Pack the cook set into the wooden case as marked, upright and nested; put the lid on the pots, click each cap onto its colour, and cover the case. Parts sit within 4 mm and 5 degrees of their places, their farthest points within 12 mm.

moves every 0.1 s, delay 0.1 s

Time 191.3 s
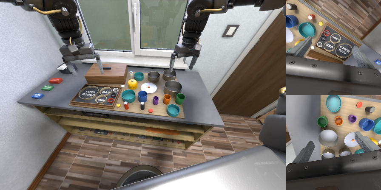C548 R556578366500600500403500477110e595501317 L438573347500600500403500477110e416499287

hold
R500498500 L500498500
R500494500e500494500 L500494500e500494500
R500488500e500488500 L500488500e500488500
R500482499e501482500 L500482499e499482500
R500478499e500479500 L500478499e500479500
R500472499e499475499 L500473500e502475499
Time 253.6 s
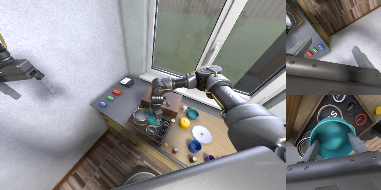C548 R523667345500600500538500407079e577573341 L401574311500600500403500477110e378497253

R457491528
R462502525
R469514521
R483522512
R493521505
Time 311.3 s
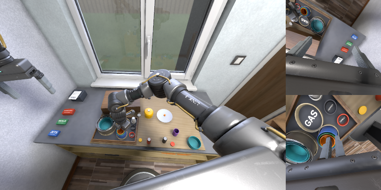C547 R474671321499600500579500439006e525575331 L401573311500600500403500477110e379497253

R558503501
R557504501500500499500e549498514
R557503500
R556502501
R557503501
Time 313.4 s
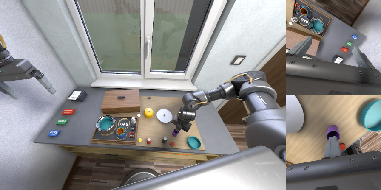C548 R567679324500600500579500439000e617573327 L401573311500600500403500477110e378497253

R500511500
R499521500
R500523500
R500517500
R500511500
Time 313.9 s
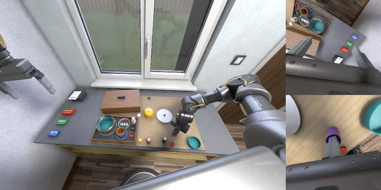C548 R567686324500600500579500439000e615577327 L401573311500600500403500477110e378497253

R500508500500500500510
R500504500
R500503500
hold
R500501500
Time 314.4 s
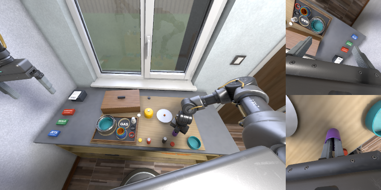C548 R567689324500600500579500439008e615580327 L401573311500600500403500477110e378497253

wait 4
R500495500
R499487500
R497475500
R493465500
R480461500e487474513
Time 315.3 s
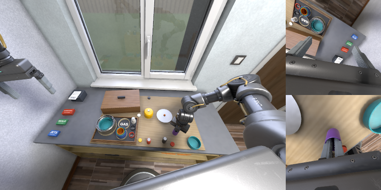C548 R566682324500600500579500439008e615577327 L401573311500600500403500477110e378497253

R467463499500500500500
R454473499
R446484499
R441492499
R442495498e436498518
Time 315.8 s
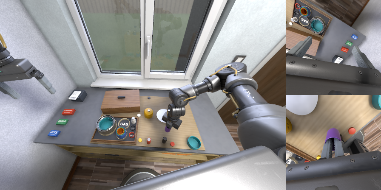C548 R546668323500600500579500439008e600568336 L401573311500600500403500477110e378497253

R442495498
R442494498
R441494498
R442495498
R442495499
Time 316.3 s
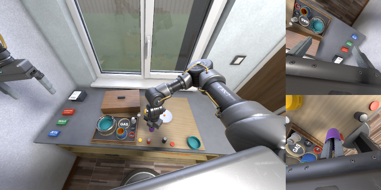C548 R517666322500600500579500439008e569568342 L401573311500600500403500477110e378497253

R443495499e446496495
R443494499
R443494498
R441495498
R442497498
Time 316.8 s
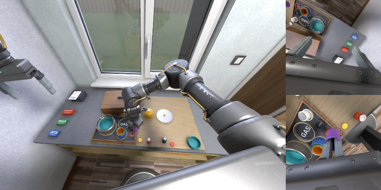C548 R488663321500600500579500439008e542567339 L401573311500600500403500477110e378497253

R447500499
R451503499
R465507499
R479510500
R491507501
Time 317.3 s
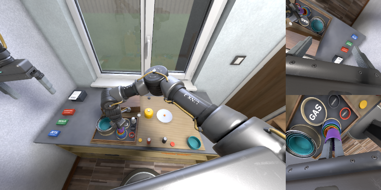C548 R465665320500600500579499439008e520569329 L401574311500600500403500477110e378497253

hold
hold
hold
hold
R501504500
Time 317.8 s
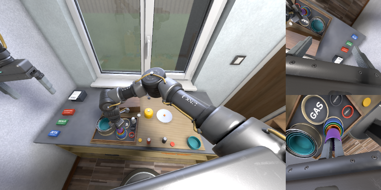C548 R463666320500600500579500439008e517571328 L401573311500600500403500477110e378497253

R501508500
R501512500
R500514500
R500523500e495512495
R500530500
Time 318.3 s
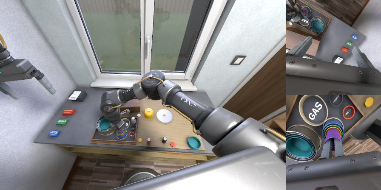C548 R463671320500600500579500439008e517574327 L401573311500600500403500477110e378497253

R501529500
R501522500
R500514500
R500510500e500511497
Re501508499
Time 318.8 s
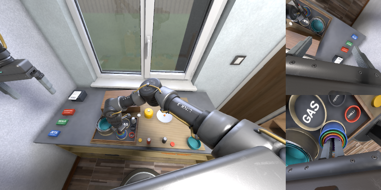C548 R463683321500600500579500439008e515581324 L401573311500600500403500477110e378497253

hold
hold
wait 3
R500501500500500500495
hold
hold
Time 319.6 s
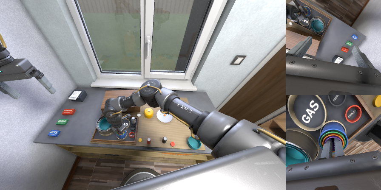C548 R463683321500600500579500439008e516583324 L401573311500600500403500477110e378497253

R500500500
hold
hold
R501493500
R501486500
R501475500
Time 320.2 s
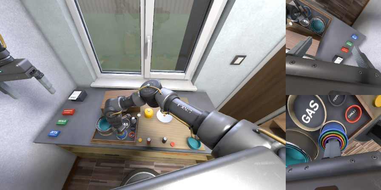C548 R463683321500600500579500439000e516582324 L401573311500600500403500477110e378497253

R505468499
R522473497
R541485494500500500540
R554496492500500500540
R557501492500500500540e545499519
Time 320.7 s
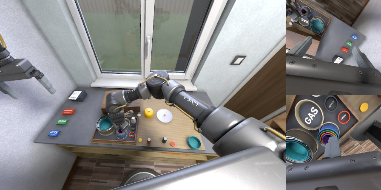C547 R474671319500600500579501439000e530575334 L401573311500600500403500477110e379497253

R557503492499500500540e546500516
R556504491499500499540e545501513
R555504491499500499540e547503511
R556504491500500499540e546504508
R557504492500500500540e549503506
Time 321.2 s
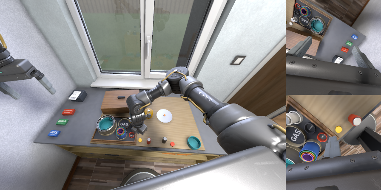C548 R499672316500600500579500439000e548576339 L401573311500600500403500477110e378497253

R556504491500500500531e549501504
R557505491
R555506491
R553508492
R546508493
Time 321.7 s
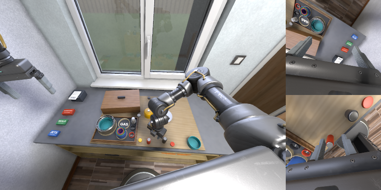C548 R528674312500600501579501439044e574577341 L401573311500600500403500477110e378497253

R535509495
R524509496
R511506498
R504502500
hold
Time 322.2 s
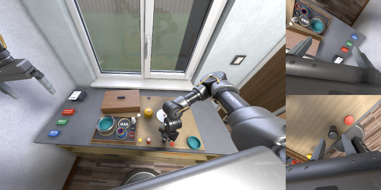C548 R544679309500600500579500439044e590581337 L401573311500600500403500477110e378497253

hold
hold
R500510500
R500520500
R500524500
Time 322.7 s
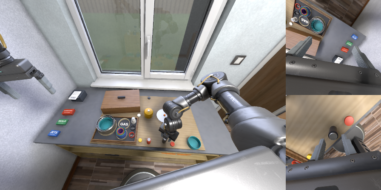C548 R544681310500600500579500439044e591584336 L401573311500600500403500477110e378497253

R500519500e499511497
R500513500e499507498
R499508500500500500460
R499505499500500500460
R500503500500500500460
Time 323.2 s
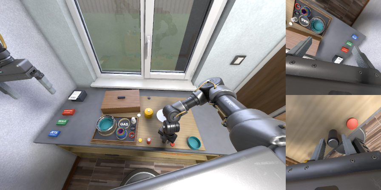C548 R544689310500600500579500439044e590588335 L401573311500600500403500477110e378497253

R500501500500500500460
hold
hold
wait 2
R501495500
R500488500
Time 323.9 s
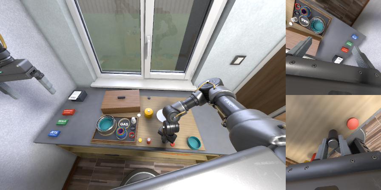C548 R544689310500600500579500439028e590588335 L401573311500600500403500477110e378497253

R497476501
R492468503
R480465508
R468467513
R457476517e459477512
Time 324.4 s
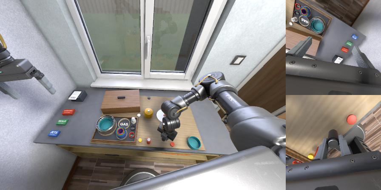C548 R538676312500600500579500439028e583577340 L401573311500600500403500477110e378497253

R453487520e456485508
R449496521e456493505
R450502521e458501501
R450505520e458503499
R451507520e459504497
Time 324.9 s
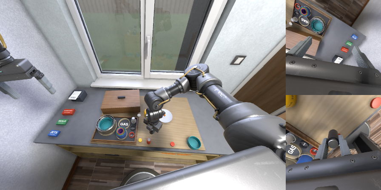C548 R517671320501600500579499439028e566573341 L401573311500600500403500477110e378497253

R451508520e459504495
R451509520
R454510519
R458511517
R470511512
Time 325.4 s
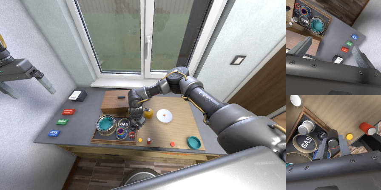C548 R492676330501600500579499439028e544576338 L401573311500600500403500477110e378497253

R480511508
R492507504
hold
R501500500
hold
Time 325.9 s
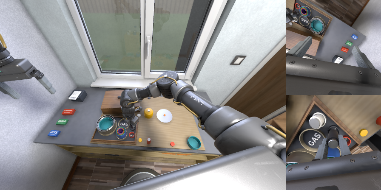C548 R483680334500600500579500439028e535579335 L401573311500600500403500477110e378497253

hold
R500504500
R500508500
R501513500
R501514500
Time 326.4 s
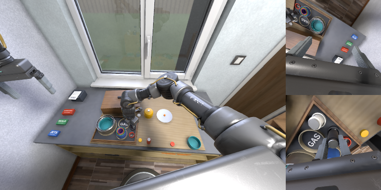C548 R483682334500600500579500439028e535580334 L401573311500600500403500477110e378497253

R501512500
R500509500
R500505500
hold
hold
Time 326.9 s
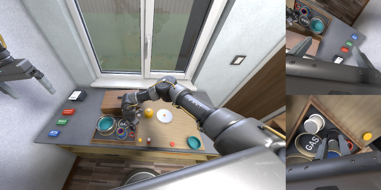C548 R483687334500600500579500438028e534584333 L401573311500600500403500477110e378497253

R500500500500500500512
hold
hold
hold
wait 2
R500495500
